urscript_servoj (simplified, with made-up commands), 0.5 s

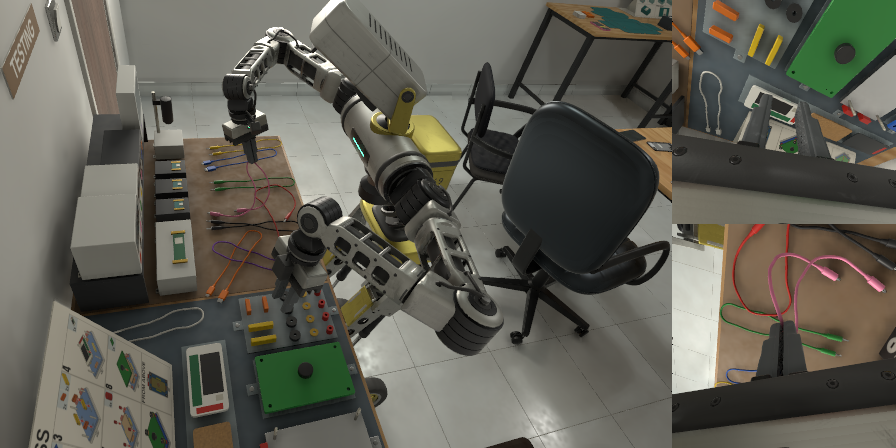R joints 101 63 -98 124 -72 89 -55, 320 -217 140, -19 10 -98, 89 44 -12, 2. L joints 118 78 -104 133 -91 91 -111, 354 299 185, 25 6 -97, -25 97 0, 26. Torso joints 367. Base. Camera 523 797 902, -32 -65 -69, -94 30 15
right: servoj([1.7711, 1.1050, -1.7034, 2.1669, -1.2564, 1.5611, -0.9680])
right: rq_move(250)
left: servoj([2.0647, 1.3643, -1.8185, 2.3272, -1.5816, 1.5806, -1.9363])
left: rq_move(194)
set_torso([0.367])
set_base([0.000, 0.000, 0.0000])

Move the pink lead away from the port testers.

right: servoj([1.6021, 1.3232, -1.8429, 2.3604, -1.4814, 1.4597, -1.0006])
right: rq_move(255)
left: servoj([2.0632, 1.3649, -1.8197, 2.3281, -1.5839, 1.5794, -1.9357])
set_base([0.000, 0.000, 0.0001])
